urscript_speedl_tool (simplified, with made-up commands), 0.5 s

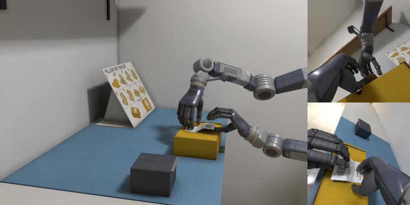R 164 345 1226, 8 100 3, -58 7 -81, 40, tips 15 19 124, 21 74 126, 4 73 125, -12 75 122, -27 77 109. L 221 327 1188, -95 21 23, 20 98 -5, 28, tips 15 -23 124, 21 -65 126, 4 -65 125, -12 -66 122, -28 -68 109. Base. Camera 1253, 0 21 98, 100 -1 0

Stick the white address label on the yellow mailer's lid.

right: speedl(in_tool([0.000, 0.000, 0.000, 0.00, 0.00, 0.00]), a=5)
right: rq_move(137)
right: set_thumb([0.000, 0.000, 0.000])
right: set_index([0.000, 0.000, 0.000])
right: set_middle([0.002, 0.004, 0.001])
right: set_ring([0.000, 0.000, 0.000])
right: set_little([0.000, 0.000, 0.000])
left: speedl(in_tool([0.000, 0.010, -0.038, 0.00, 0.00, 0.00]), a=5)
left: rq_move(185)
left: set_thumb([0.000, -0.004, -0.001])
left: set_index([0.000, 0.000, 0.000])
left: set_middle([0.000, 0.000, 0.000])
left: set_ring([0.000, 0.000, 0.000])
left: set_little([0.000, 0.000, 0.000])
set_base([0.000, 0.000, 0.000])
